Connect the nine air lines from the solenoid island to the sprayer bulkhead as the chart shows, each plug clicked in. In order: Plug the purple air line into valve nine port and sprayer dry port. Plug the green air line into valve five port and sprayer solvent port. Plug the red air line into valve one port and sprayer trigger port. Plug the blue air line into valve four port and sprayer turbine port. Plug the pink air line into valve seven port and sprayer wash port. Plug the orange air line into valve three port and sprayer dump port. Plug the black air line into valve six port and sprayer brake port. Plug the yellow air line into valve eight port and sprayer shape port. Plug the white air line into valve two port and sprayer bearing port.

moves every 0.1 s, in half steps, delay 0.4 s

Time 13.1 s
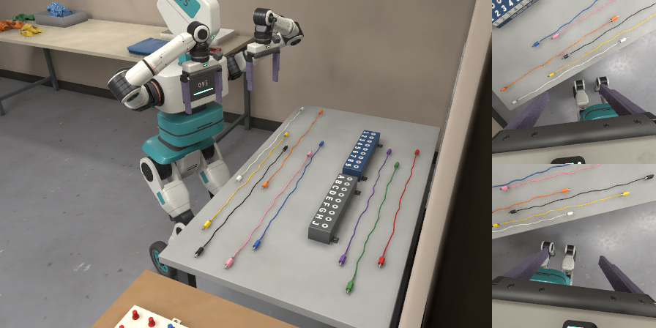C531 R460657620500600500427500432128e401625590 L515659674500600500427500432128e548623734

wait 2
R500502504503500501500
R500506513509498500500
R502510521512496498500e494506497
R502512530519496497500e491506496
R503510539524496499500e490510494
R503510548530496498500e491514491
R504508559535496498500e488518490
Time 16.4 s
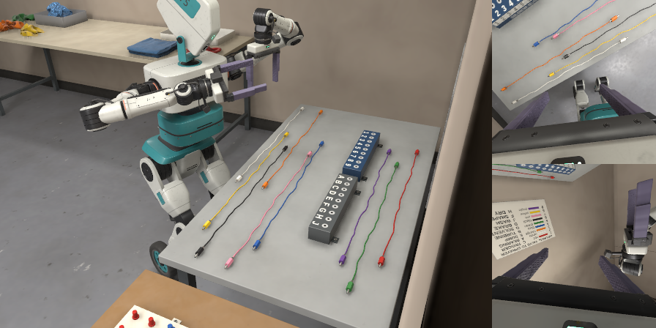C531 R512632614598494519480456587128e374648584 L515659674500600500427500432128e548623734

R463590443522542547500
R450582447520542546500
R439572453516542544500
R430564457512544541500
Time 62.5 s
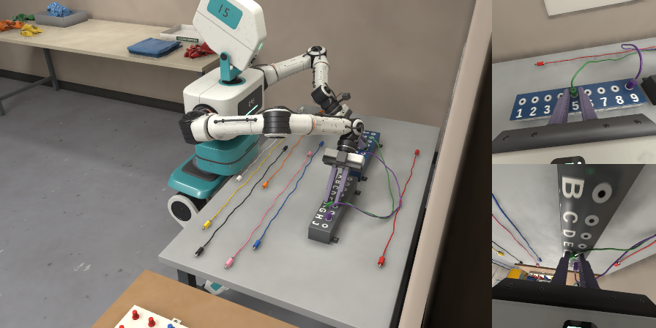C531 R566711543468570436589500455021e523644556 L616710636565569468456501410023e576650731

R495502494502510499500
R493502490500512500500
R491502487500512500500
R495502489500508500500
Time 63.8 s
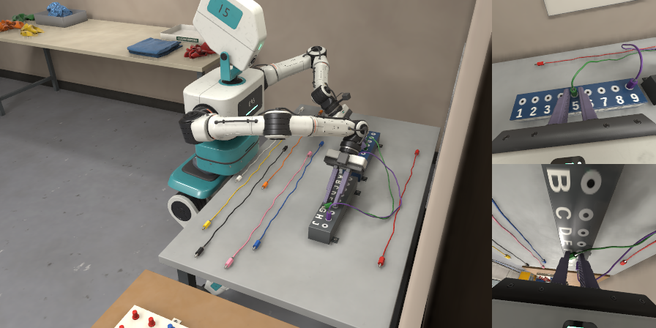C531 R565711542463571440585500447018e523645556 L616710636565569468456501410023e576650731

R500502500500500500492
R500504500500500500494
R500504500500500500494
R500504500502500499494
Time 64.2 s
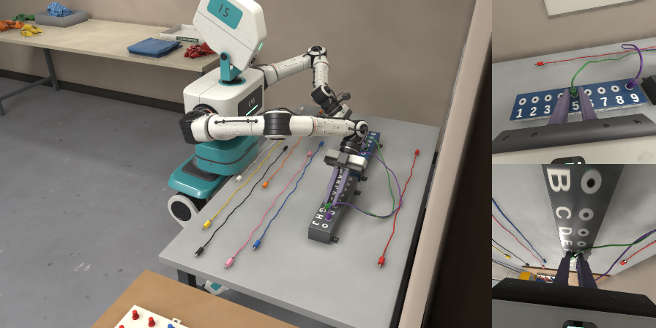C531 R565711542463571440585500447013e523645556 L616710636565569468456501410023e576650731

hold
R500502500
R500490500503502496500e496486497
R500478500503506492500e488474493
R500476500505512482500e482464486
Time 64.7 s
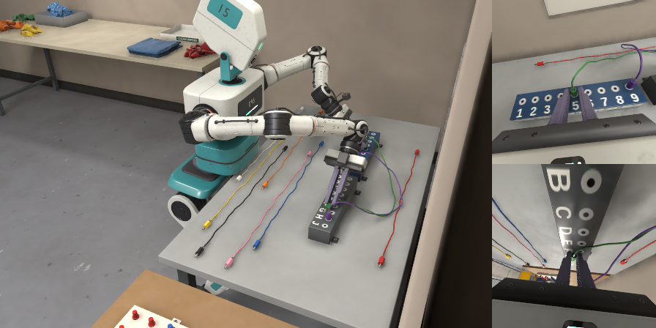C531 R565711542463571440585500447013e523645556 L616710636565569468456501410023e576650731

R500484500506516477500e476464478
R500488500507518474500e472470471
R500490500508520471500e470474466
R500490500510520471500
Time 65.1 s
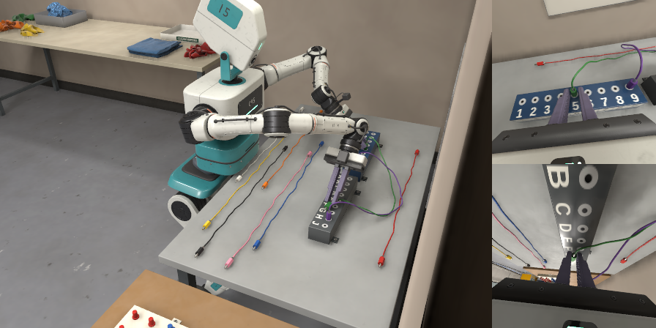C531 R565708542464573442583496444013e520640554 L616710636565569468456501410023e576650731

R499492498509520473500
R501492497509520473500
R502492499508520471500
R502492499508520471500
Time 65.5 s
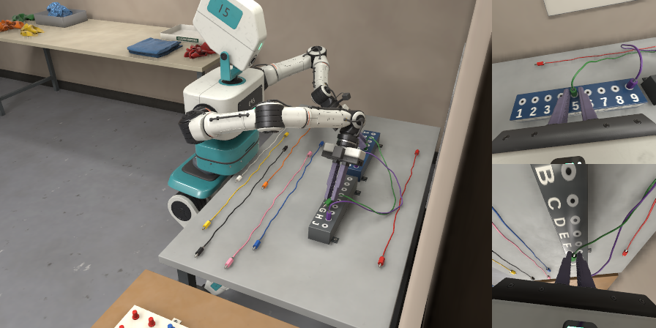C531 R565705542475584453570482431013e514634547 L616710636565569468456501410023e576649731

R502492499509520473500
R501494497509520473500
R501494497508520471500
R501494497508520471500
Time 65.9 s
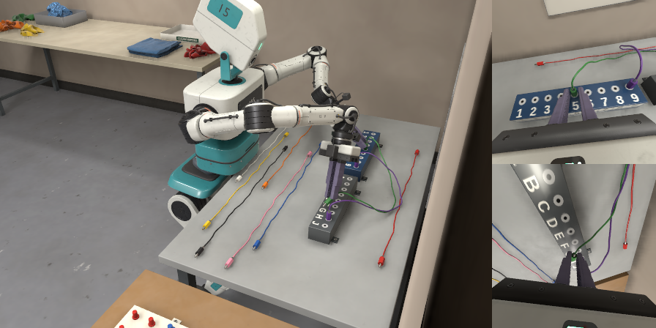C531 R565703541486591460556474421013e505631539 L616710636565569468456501410023e576649731

R501494497508520471500
R503494496508520471500
R502494495508520471500
R502496495508520471500
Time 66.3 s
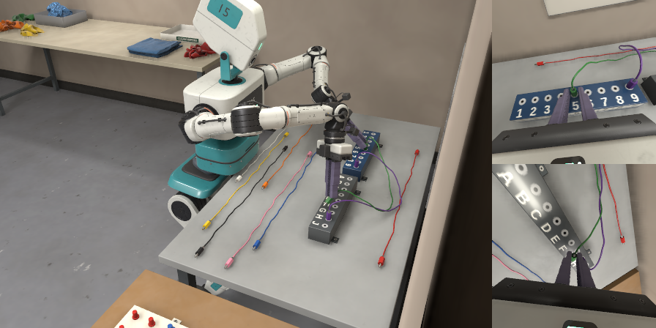C531 R566702541503595468533469411013e496630531 L616710636565569468456501410023e576649731

R500496496509520473500
R500498496509520473500
R501500493508520471500
R500500491508518471500
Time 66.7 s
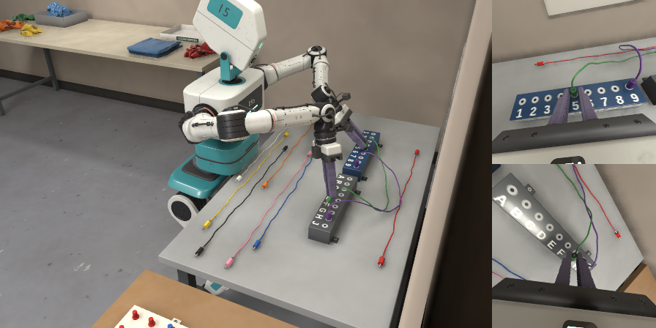C531 R566701540517594472515469406013e486631525 L616710636565569468456501410023e576649731

R498500492508518471500
R499500494508520471500
R499502494508520471500
R498502492506520472500
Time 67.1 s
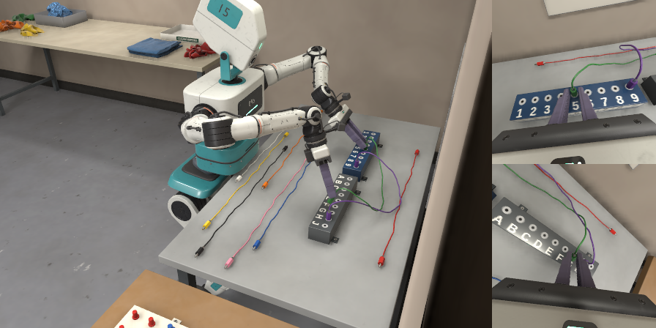C531 R566700539534591474493475403013e477634519 L616710636565569468456501410023e576649731

R499502489506520472500
R500502491509518473500
R498504492507518474500
R499506494506514479500
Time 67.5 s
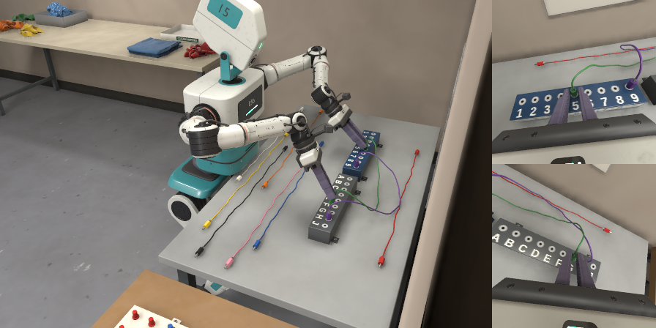C531 R566701537551582472472486405013e468638516 L616710636565569468456501410023e576649731

R500508496504510485500
R501512497
R501512497501502497500
R500508500
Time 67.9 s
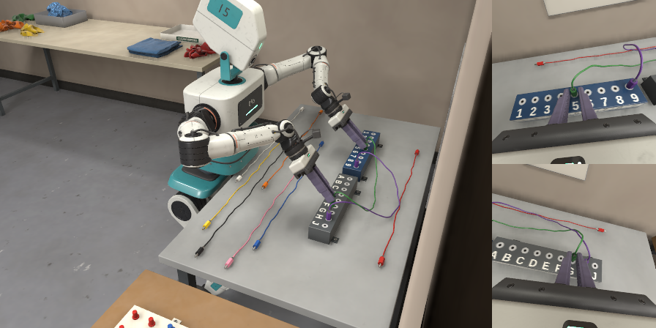C531 R565701535561573469459496409013e463643513 L616710636565569468456501410023e576649731

R500506500
hold
hold
hold
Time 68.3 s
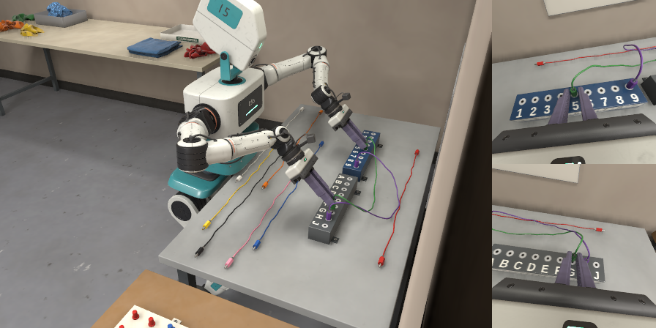C531 R566704535564570468455500411013e462645513 L616710636565569468456501410023e576649731

R500500500497500504500e509486505
R500496500494500505500
R500492500492500506500
R502492499494500505500
R502498499
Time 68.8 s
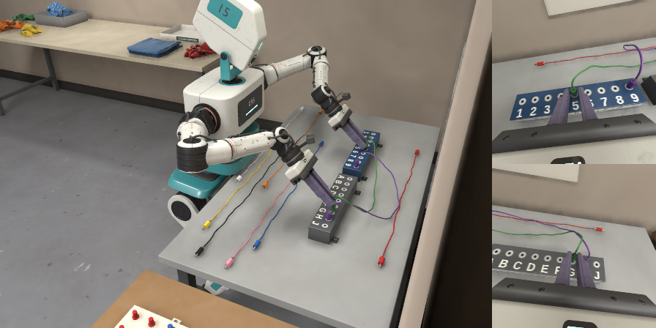C531 R566704535564570468455500410013e463644513 L616710636565569468456501410023e576649731

R500506500
R500510500
R500508500
R500508500
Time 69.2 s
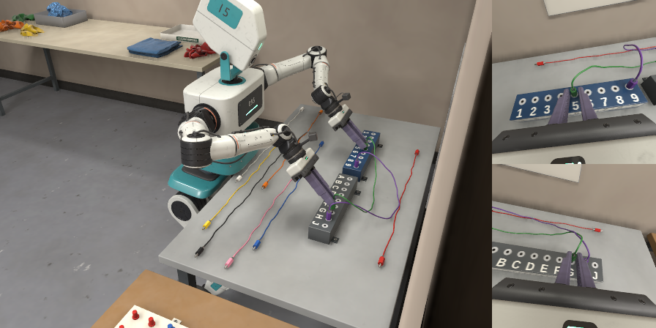C531 R566703535560571465455494411013e466642514 L616710636565569468456501410023e576649731

R500510500
R500510500
R500510500
hold
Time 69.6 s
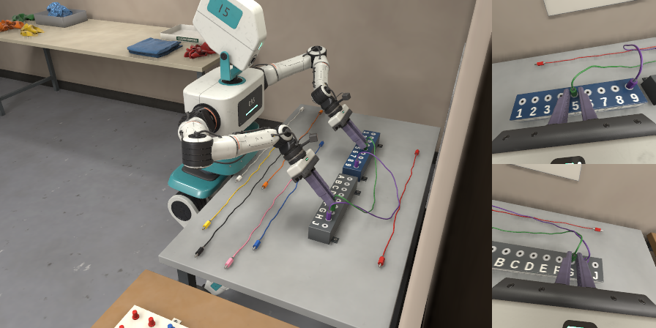C531 R566704535561571465456494411013e466643514 L616710636565569468456501410023e576649731

hold
hold
hold
R500506500
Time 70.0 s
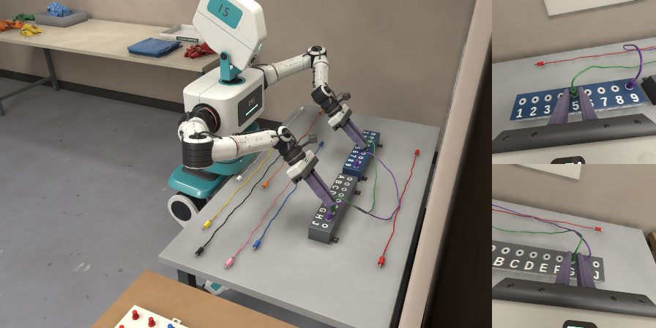C531 R566705535561571465455494411013e466643514 L616710636565569468456501410023e576649731

R500508500
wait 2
R500504500
R500500500501500502515
R500500500501500502507
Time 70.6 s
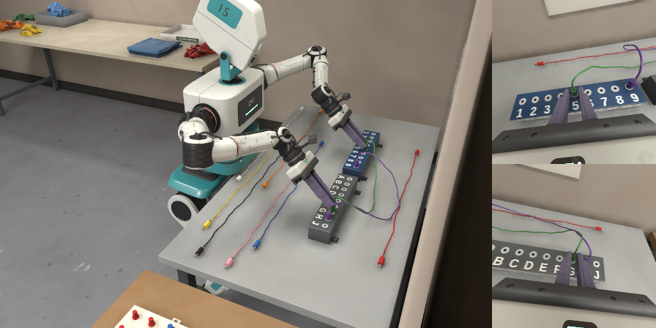C531 R566705535561571465455494411013e466644514 L616710636565569468456501410023e576649731

hold
hold
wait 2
R502500499
R502506499503500496500
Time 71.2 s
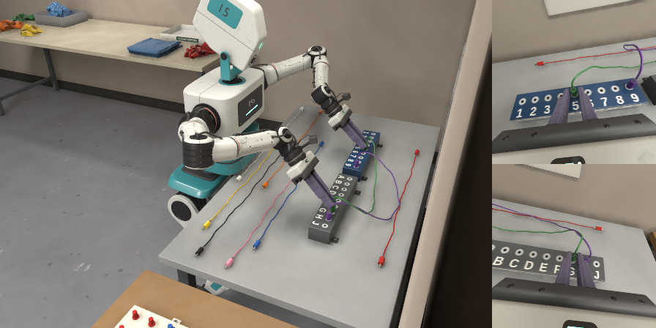C531 R566706535560571465455494411027e466643514 L616710636565569468456501410023e576649731

R500512500506500495500
R499514498506500495500
R499510498506500495500
hold
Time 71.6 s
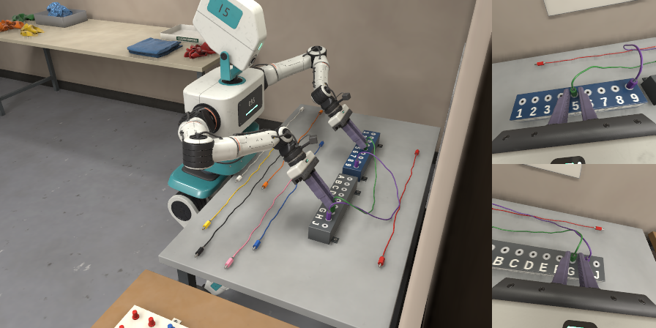C531 R566706535561571465455495411020e466644514 L616710636565569468456501410023e576649731

hold
hold
R500500500500500500480
hold
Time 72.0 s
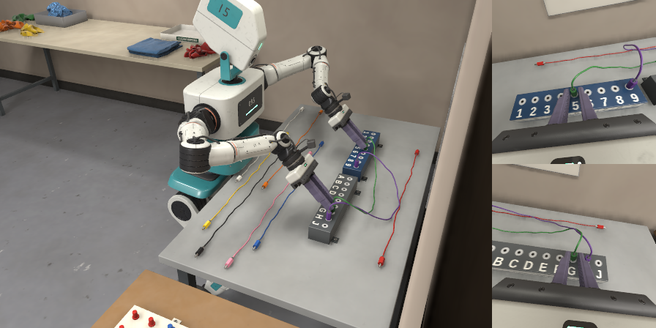C531 R566708534563570468455500411020e463646513 L616710636565569468456501410023e576649731

hold
hold
hold
hold
hold
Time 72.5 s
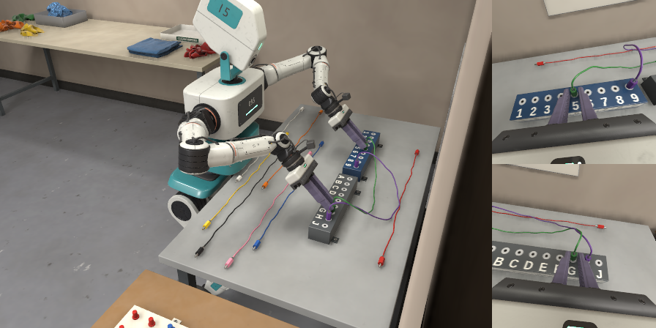C531 R566708535564570468455500411013e463646513 L616710636565569468456501410023e576649731

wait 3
R500502500497500499500
R500500500494500496500
R500500500493500495500
R500502500496500495500
R500504500
R500510500
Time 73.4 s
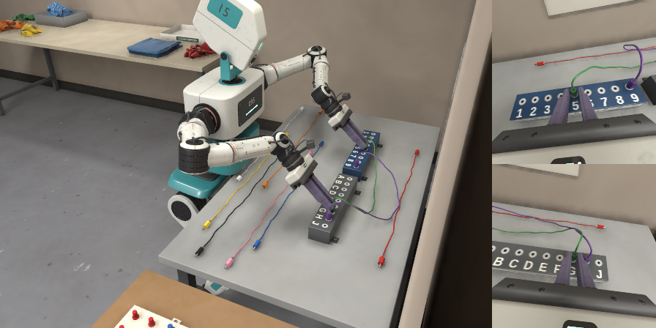C531 R566708535564569467455499411013e464647513 L616710636565569468456501410023e576649731

R500516500500500500500
R502522499
R501526497
R501528497
